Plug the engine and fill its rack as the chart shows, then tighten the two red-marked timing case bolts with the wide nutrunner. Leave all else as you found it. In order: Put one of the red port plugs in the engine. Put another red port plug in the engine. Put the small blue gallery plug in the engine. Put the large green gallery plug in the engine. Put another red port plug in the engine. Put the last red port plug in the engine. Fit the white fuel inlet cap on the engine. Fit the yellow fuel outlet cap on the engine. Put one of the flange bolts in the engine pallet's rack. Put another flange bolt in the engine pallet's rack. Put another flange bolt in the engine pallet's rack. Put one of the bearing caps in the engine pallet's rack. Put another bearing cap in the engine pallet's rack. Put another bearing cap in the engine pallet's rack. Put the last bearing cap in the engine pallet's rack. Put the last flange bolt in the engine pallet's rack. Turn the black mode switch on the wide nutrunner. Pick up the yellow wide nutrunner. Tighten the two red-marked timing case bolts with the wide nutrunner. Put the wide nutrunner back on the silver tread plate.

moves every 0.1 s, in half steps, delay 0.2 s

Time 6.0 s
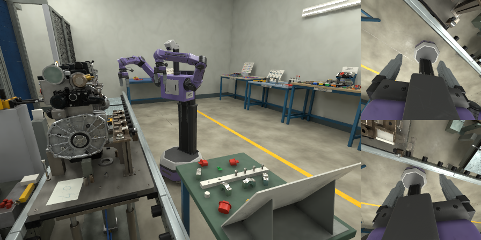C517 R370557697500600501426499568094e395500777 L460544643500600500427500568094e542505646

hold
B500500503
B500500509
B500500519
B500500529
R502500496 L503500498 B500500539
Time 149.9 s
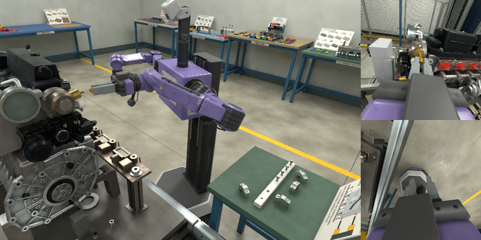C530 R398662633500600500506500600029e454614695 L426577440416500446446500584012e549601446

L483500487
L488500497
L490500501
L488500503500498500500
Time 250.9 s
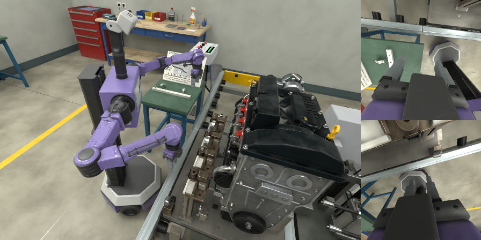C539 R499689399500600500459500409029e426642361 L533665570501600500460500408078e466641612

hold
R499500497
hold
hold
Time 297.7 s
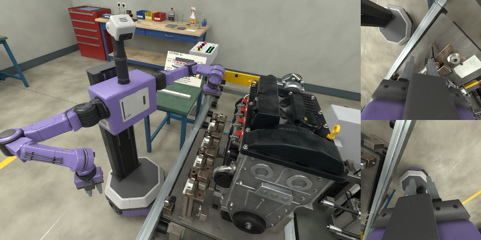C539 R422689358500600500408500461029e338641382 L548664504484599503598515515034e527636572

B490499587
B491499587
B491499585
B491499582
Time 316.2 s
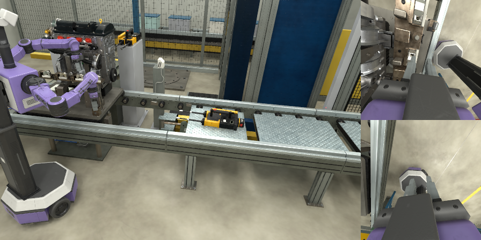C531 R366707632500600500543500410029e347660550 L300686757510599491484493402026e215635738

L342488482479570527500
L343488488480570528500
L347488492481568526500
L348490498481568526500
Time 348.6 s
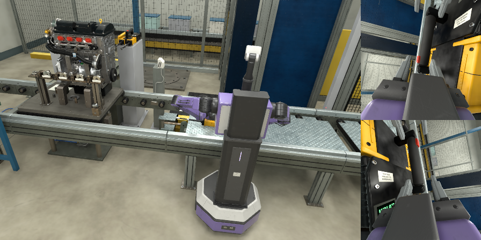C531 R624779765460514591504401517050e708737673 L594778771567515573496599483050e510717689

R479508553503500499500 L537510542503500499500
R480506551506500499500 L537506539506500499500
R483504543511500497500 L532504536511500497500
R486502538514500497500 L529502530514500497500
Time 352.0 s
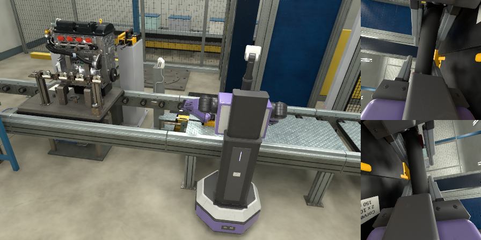C531 R617781780462502592501400503037e693739678 L606779783567494574501600507046e525727695

R497400486520498491500 L495402485515500498500
R497388479525498487500 L495392481519500495500
R496382476527496486500 L496384476525500494500
R494368475532496487500 L495380474528502494500
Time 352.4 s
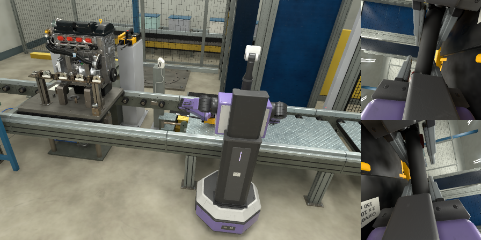C531 R617772779463497593503400498037e696738678 L605769782567490574502599512046e520723694

R494366472535496489500 L495378471530502493500
R496364472536496487500e534468507 L497376470532502494500
R500366469541496488500e534468507 L501378468535500493500
R505366470546496486500e534466507 L507376466537500493500
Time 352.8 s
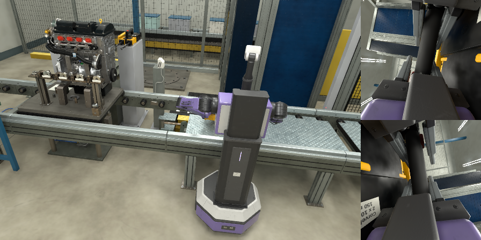C531 R616758775463488592499401487037e701736677 L605755778566479572504597525045e515720692

R510366469549494486500e534468507 L510378464543500491500
R514366466553496483500e535466505 L516378463547500492500
R519364465555496483500e536464503 L521378459550500491500
R520366463560494483500e535462505 L522378457553498490500
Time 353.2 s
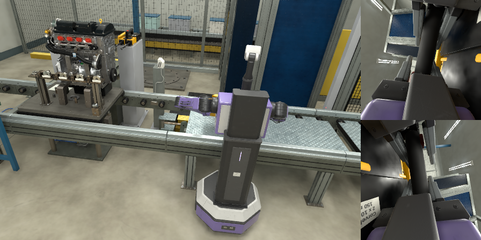C531 R618745772461475589497404471037e705733677 L606742774564466568507592540045e512719691

R521366462560496483500e534458507 L523380455553498490500
R520368460561496481500e532458506 L524382454553498490500
R521368459563496482500e529458506 L522382453553498490500
R520366456564496483500e526456507 L523382451553498490500
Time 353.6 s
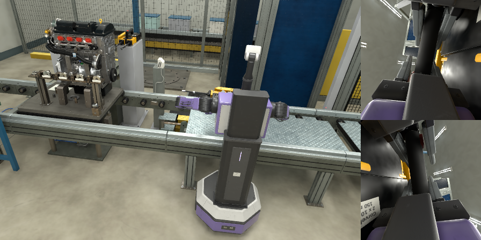C531 R622728767457455578493415447037e712728677 L610726768561445557510577563045e514719692

R520368456564498483500e526454507 L524384449555498491500
R521370454564498483500e524454508 L524386449555498491500
R520372453566498484500e521452508 L524388446555498491500
R518372452564498483500e518452509 L522390445555498491500
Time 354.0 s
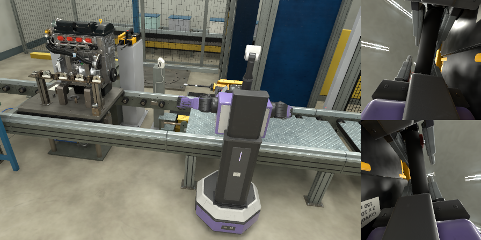C531 R626713762453439564491432428037e716723677 L614711762556429543512558580045e517719694

R519374451566498484500e516452508 L522392445555498491500
R520374449566498484500e513454510 L522392445557496491500
R520374449568498485500e513450510 L523394444557496491500
R518376448568498485500e510450511 L523396444557496491500
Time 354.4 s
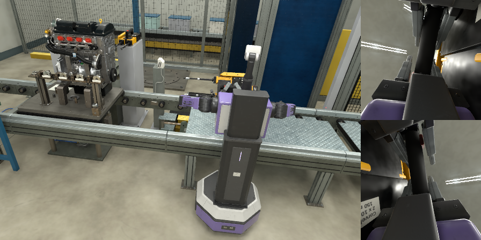C531 R629700757449430549489449415037e719719677 L617699757553420527513539591045e520718696

R519378446568498485500e506450513 L521398443557496491500
R519378443568498485500e508448510 L520400442557498491500
R519380443568498485500e505448510 L520402442557498491500
R517388447564498488500e503448511 L520410444553498490500
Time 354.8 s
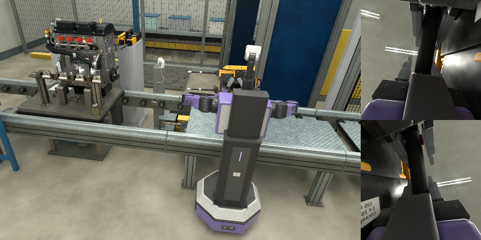C531 R632687751444422529489472405037e722713677 L621686751548413507511514598045e525716700

R516398451561496488500e497454512 L517418449547496492500
R512414458553498490500e494462513 L513434456539498494500
R505428465545498492500e494468510 L508448465533498497500
R501444472e490478513 L503462472
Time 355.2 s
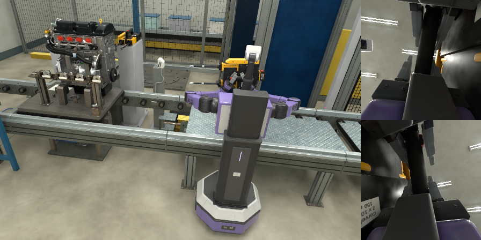C531 R636675746440421510490495401037e724707677 L624675745544411488509491599044e531712703

Re491482511
Re491484511
hold
hold
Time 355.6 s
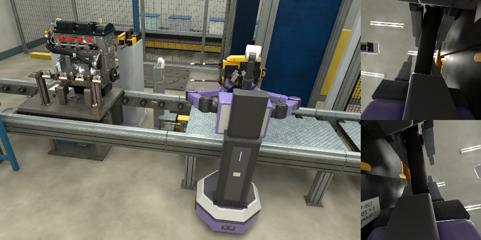C531 R637672744439421504491502400037e724705677 L626672743544412482509484598044e533710704

hold
hold
B499500497
B498500491
B496500484
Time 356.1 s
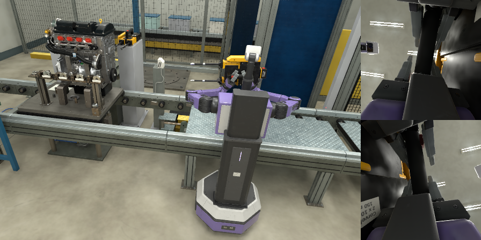C531 R637672744439421504491502400037e724705677 L626672743544412482508484598044e533710704

B494500476
R498464480 B493500470
R498464480 B491500463
R497464482523502493500 B490500458
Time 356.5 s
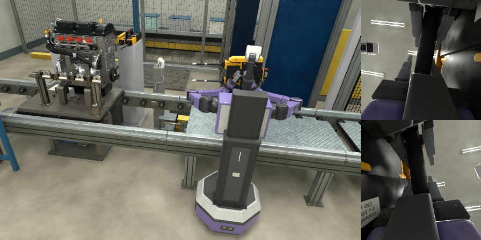C531 R643672741440421507486502401037e728705668 L632672741543412480513484598044e538710707

L497482482 B488501451
B487501446
L497482482511502497500 B485501441
L495482481 B484501437
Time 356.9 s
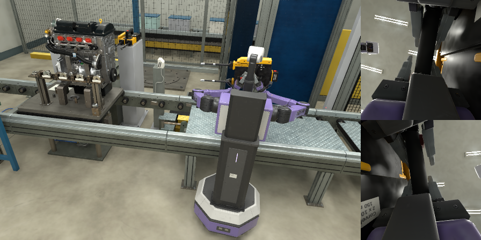C531 R656672733441421514475502403037e732705653 L645672734540412476524484596044e547710710

R492464483 L494482482511502497500 B483501431
R492464483 L493482481 B482501427
B481501423
B480502419
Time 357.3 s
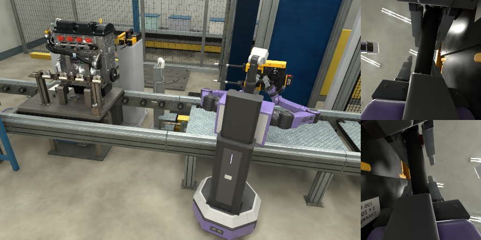C531 R676672717444421525458502409037e737705624 L665672720535412469541484590044e565710714

B480502416
L489482484 B479502415
B479502415
R484464488 B478502413
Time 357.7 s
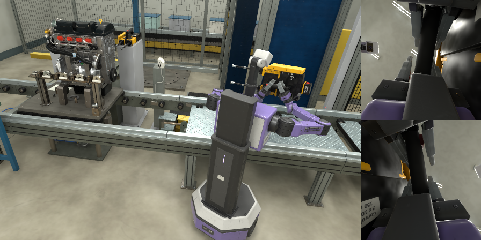C531 R700671688453421538435502424037e732705578 L690672693525412461563484576044e594710714

B478502411
B478502411
B478502411
B478502412
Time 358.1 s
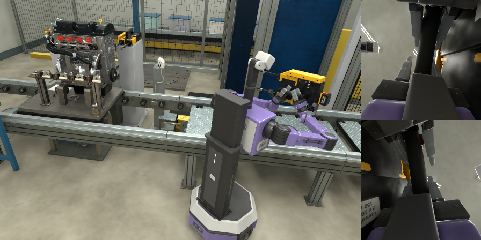C531 R713672659462421548420502440037e722705549 L704672667516412456578484560044e613710709

B479502413
B479502415
B480502418
B480502421
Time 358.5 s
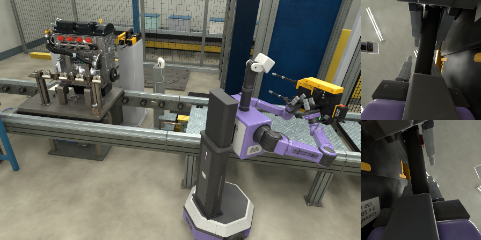C531 R719671623476421556407502463037e700705514 L713672633504412453591484538044e635710697

B481502424
B482502428
B484502432
B485502437
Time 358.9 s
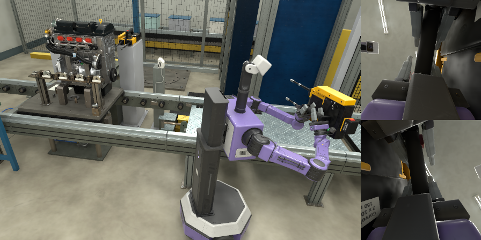C531 R716671587491421560401502488037e666705484 L713672598492412454598484513044e655710677

R482466506 B486501442
B487501448
R483464508 L481482507 B488501453
B490501458
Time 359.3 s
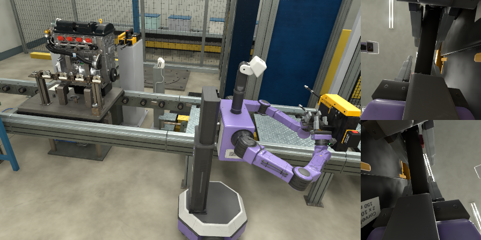C531 R709671562502421561400502506037e643705471 L707672574484412456599484496044e665710663

B492501464
B493501470
B495501477
B496501484
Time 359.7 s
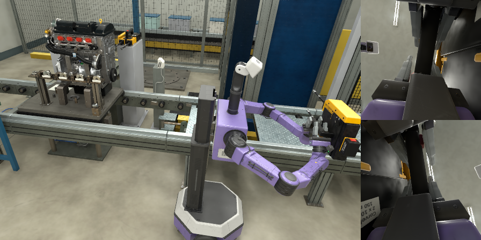C531 R702671549508421560401502516037e630705466 L702672561479412458598484486044e668710656

R484464511 L483484508 B498501491
L485484509
hold
hold
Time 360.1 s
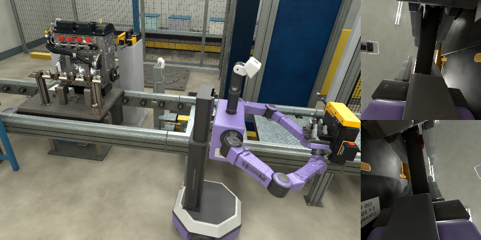C531 R699671543511421560402502521037e623705464 L699672555477412459597484481044e670710651

hold
R482464506
hold
hold
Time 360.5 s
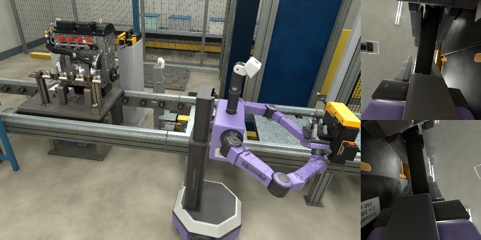C531 R699671544511421560402502520037e623705464 L699672555478412459597484481044e670710651

hold
R489474510499500497500 L488492504499500497500 B499500500
B494500500
L486492503499500497500 B487500501
B479500503
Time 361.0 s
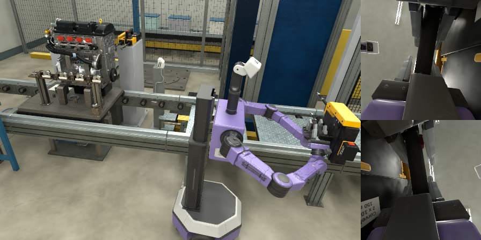C531 R699672544514420559402499521037e621705463 L699672555479411458597486481045e670710652

R475458510 B472500506
B465499508
R477458514 B458499509
R480460513 B452499508
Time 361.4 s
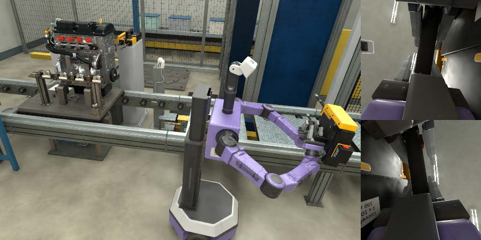C531 R690673544518420558403494522037e609705465 L691673555483411457598491480045e659710654

B446499506
B441499506
B436498505
B432498505
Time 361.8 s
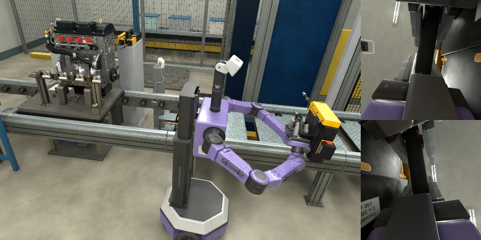C531 R674673549517420558402494521037e595705469 L674673561483411457598491481045e644710659

R481460512494498482500 B429498503
B427499501
R480462509 B425499500
B424499500
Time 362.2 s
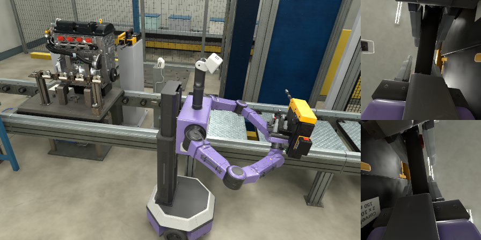C531 R643673558516420558402494520037e562705477 L643673569484411457598491482045e608710667

L481484505 B424499501
B425499500
B426499500
B428499500
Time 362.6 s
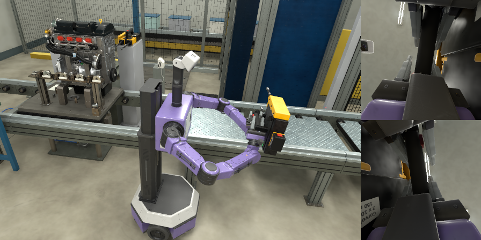C531 R612673564516420558402494519037e532705483 L612673576484411457598491482045e577710674

B431499500
B435499499
B439500499
B444500499
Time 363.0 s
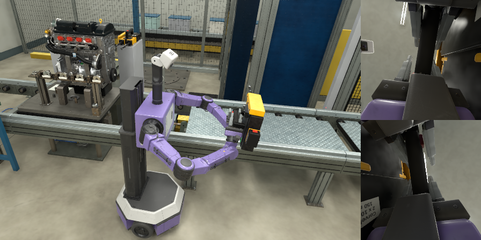C531 R587672570516420558402494519037e511705487 L587673581484411457598491483045e555710679

B449500500
B456500501
B462500501
B469500501
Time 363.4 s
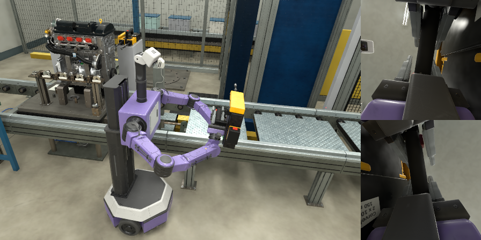C531 R561672575516420558402494519037e483705493 L561673586484411457598491483045e527710684

B476500500
B484500500
B491500500
B497500502
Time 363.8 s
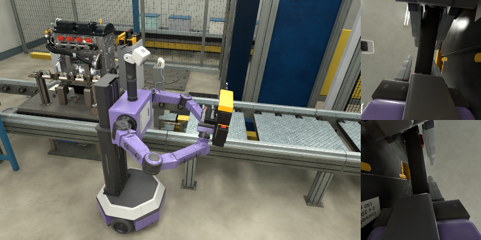C531 R549672577516420558402494519037e473705495 L549673589484411457598491483045e517710686

B501500507
B502500514
B503500522
L481484507 B504500529
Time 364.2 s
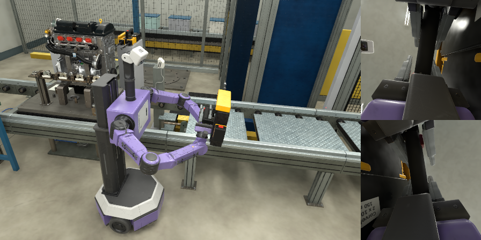C531 R549673578516420558402494518037e474705495 L549673590485411457598491484045e515710687

L481484507 B505500535
B506500541
B506500547
R482462510 B507500553
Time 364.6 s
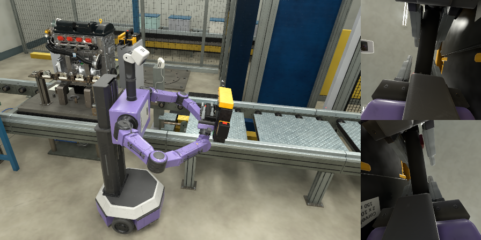C531 R552672587511420559401494511037e483705499 L551673599488411456599491491045e512710693

L481484505 B508500559
L481484505499500483500 B509500564
R480462509 B510500569
B510500573
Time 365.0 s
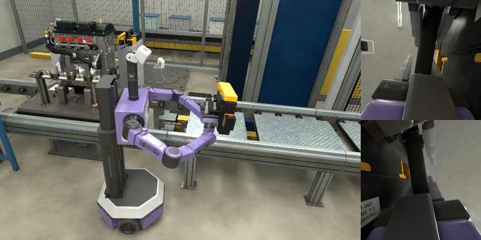C531 R557673607503420560400494496037e501705510 L555673618494411454599491505045e501710706

L481484500 B511500578
B511501581
B512501584
B512501587
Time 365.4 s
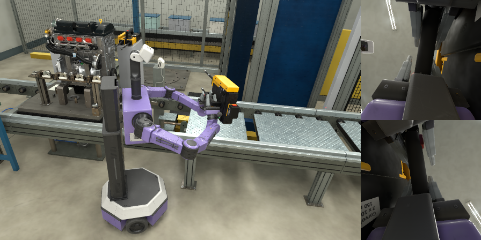C531 R559673639488420559404494473037e531705535 L554673650505411454595491529045e479710724

R478462501 B512501589
B513501590
L481484493 B513501590
B513501591
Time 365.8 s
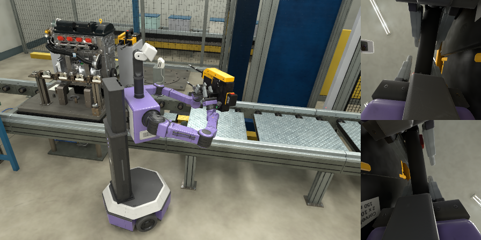C531 R553673673474420554413494450037e551706565 L546673682516411457585491551045e454710736

B512501591
B512501590
B512501588
B512501585
